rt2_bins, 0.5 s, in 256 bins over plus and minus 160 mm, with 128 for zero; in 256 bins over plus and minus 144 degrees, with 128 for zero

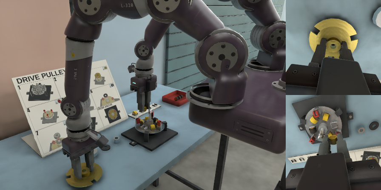R 390 80 980, 1 -1 -100, 4 100 0, 19. L 366 378 868, -1 0 -100, 0 -100 0, 34. Base. Camera -162 676 1344, 64 -68 -36, -73 -68 0

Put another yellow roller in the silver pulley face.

0 126 131 86 128 128 130 228 128 128 128 128 128 128 254 128 128 128
